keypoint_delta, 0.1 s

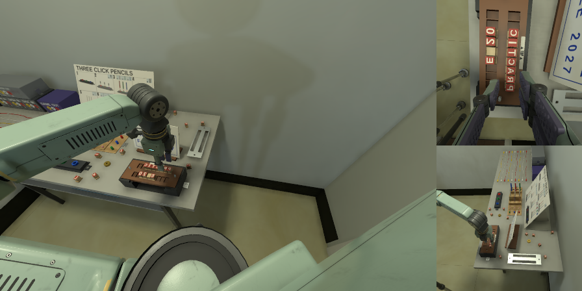R -195 447 319, -13 99 2, 14 0 99, 30. Base. Camera 1345, 0 75 66, 100 0 0

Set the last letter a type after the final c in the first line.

R444498501514501500498499500 B500500500
